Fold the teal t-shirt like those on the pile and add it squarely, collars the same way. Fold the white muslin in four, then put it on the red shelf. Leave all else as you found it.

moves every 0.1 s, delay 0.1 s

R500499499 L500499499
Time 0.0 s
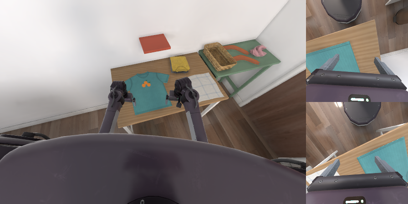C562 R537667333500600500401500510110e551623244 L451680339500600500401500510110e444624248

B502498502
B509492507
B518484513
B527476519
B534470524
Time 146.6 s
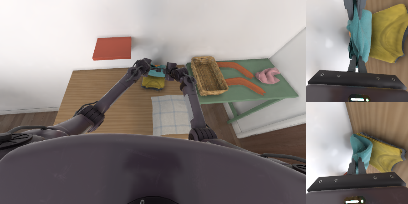C562 R518650394463558573490575435007e549616264 L490649398509571570475570433006e432609285

R500504494 L499504495499501499500e498500500
R500503496500501500500 L500502496
hold
hold
R501498498500500500500 L500499499
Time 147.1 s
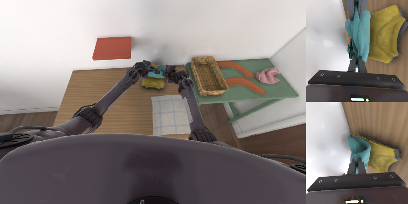C562 R517652392466559573491575435007e549617262 L489651396510571569475569432006e431610284

hold
R500499499
R500500499
hold
L501499500
hold
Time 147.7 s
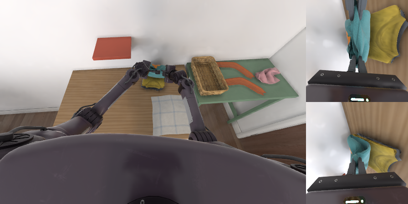C562 R517652392466559573491575435007e549617262 L489651396510571569475569432006e431610284

hold
hold
R500500497 L500501496500501500500
R500502496500501499500 L500502494500502499500
R500504494 L499504493500502499500
R500505491500501499500 L499506492499502499500
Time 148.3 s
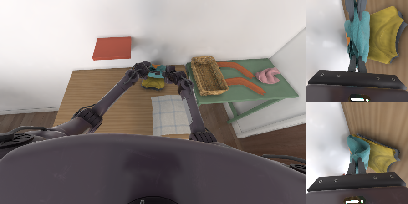C562 R517653391467559573491575435007e549617261 L490652395512571569475570433006e430611283

R499506490499502498500 L499507490499502499500
R499507490499502498500 L499507489500502498500
R499507490499502498500 L499508490500502498500
R500507490499502498500e496502494 L499507491499502499500
R500508491499502499500 L499507491499502499500
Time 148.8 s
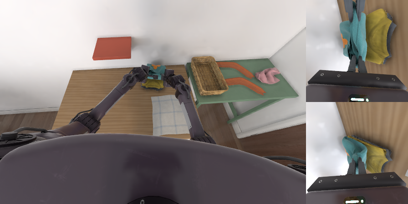C562 R517657386472562574491575434007e549619257 L489656390517572568474569433006e428613279

R499507492500502499500 L499506492499502498500
R499506492500502498500 L499506493499502498500
R500506493499502498500 L499506494
R500506494499502499500 L500506493499502499500
R500506494499502499500 L500506493499502499500
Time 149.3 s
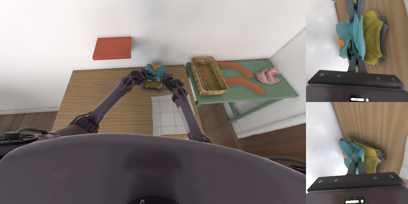C562 R516661383476563574491574434007e548620253 L488660386521572566474569432006e427614275

R500505494499502499500 L500505494500502498500
R500505494499502499500 L500505495500502498500
R500505494500502498500 L499505495499502499500
R500504495500502498500 L500505495499501499500
R500503496 L500504496499501499500e498498501
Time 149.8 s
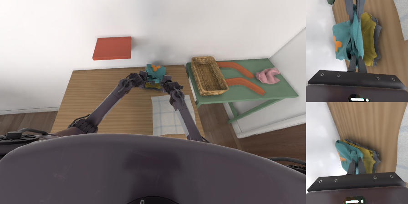C562 R516664380481565574491574433007e548621251 L488663384526572564474569433006e426615273

R500503497499501499500 L500502497
R500502498 L500501498500501499500
R500501498
hold
L501499499
